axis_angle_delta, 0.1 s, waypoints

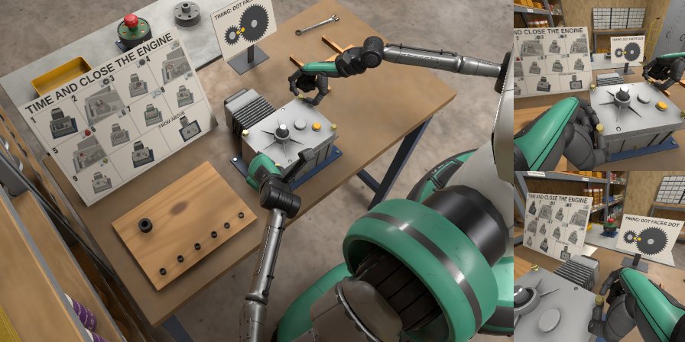R 514 -96 1004, -10 56 -82, 99 16 -1, 11, tips 18 28 106, 17 66 108, 7 43 74, -10 40 66, -21 39 59. L 388 88 1005, 8 -57 -82, -99 -14 0, 11, tips 17 -28 106, 18 -66 108, 6 -44 74, -10 -40 66, -21 -39 60. Base. Camera 5 471 1926, 39 -32 -87, -63 -78 0

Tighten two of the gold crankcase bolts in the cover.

right position: 0.1 -0.1 0.1; rotation: 0.02 0.02 1.00 26.2; gripper: 1.2; thumb: 0.1 0.0 0.1; index: 0.0 0.1 0.0; middle: 0.0 0.0 0.0; ring: 0.0 0.1 -0.1; little: 0.0 0.0 0.0
left position: 0.3 0.1 -0.1; rotation: 0.00 0.00 1.00 27.1; gripper: 1.2; thumb: 0.0 0.0 0.0; index: 0.0 0.0 0.0; middle: 0.0 0.0 0.0; ring: 0.0 0.0 -0.1; little: 0.0 0.0 0.0
base: 0.0 0.0 0.0
